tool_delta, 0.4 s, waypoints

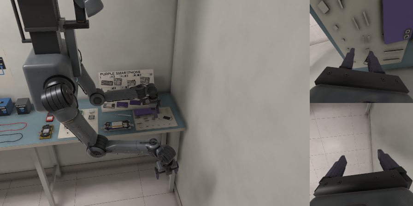R 96 1050 859, 6 97 25, 96 -13 26, 94. L 46 1048 1389, 20 98 -4, 24 -1 97, 41. Base. Camera 1106, 2 56 83, 100 -3 0

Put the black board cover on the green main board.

R500500500500500500500 L437544520504503513500
